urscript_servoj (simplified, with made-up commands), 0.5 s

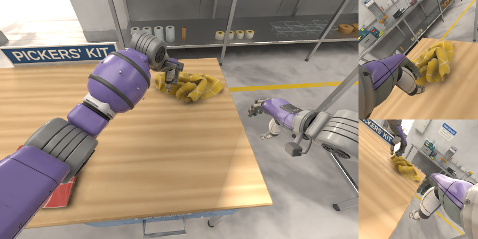R joints 12 69 -6 133 27 -46 45, 445 -268 886, 25 5 -97, 95 17 26, 59, tips 15 10 124, 21 84 125, 4 84 125, -13 85 121. L joints 80 4 -43 67 27 -71 15, 654 -21 878, 0 0 -100, -92 39 0, 26, tips 15 -26 125, 21 -67 125, 4 -67 125, -13 -68 122. Torso joints 421. Base. Head -5 52. Camera 165 -6 1295, 61 -5 -79, -9 -100 0
right: servoj([0.2151, 1.2074, -0.1022, 2.3181, 0.4792, -0.8113, 0.7870])
right: rq_move(97)
right: set_thumb([0.015, 0.010, 0.124])
right: set_index([0.021, 0.084, 0.125])
right: set_middle([0.004, 0.084, 0.125])
right: set_ring([-0.013, 0.085, 0.121])
left: servoj([1.3998, 0.0727, -0.7427, 1.1674, 0.4784, -1.2305, 0.2669])
left: rq_move(185)
left: set_thumb([0.015, -0.026, 0.125])
left: set_index([0.021, -0.067, 0.125])
left: set_middle([0.004, -0.067, 0.125])
left: set_ring([-0.013, -0.068, 0.122])
set_torso([0.421])
set_base([0.000, 0.000, 0.0000])
set_head([-0.0859, 0.9079])

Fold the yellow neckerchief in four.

right: rq_move(98)
right: set_thumb([0.015, 0.009, 0.124])
left: servoj([1.3838, 0.0422, -0.7502, 1.1186, 0.3908, -1.2035, 0.3707])
left: rq_move(186)
left: set_middle([0.004, -0.068, 0.125])
set_head([-0.0888, 0.9065])
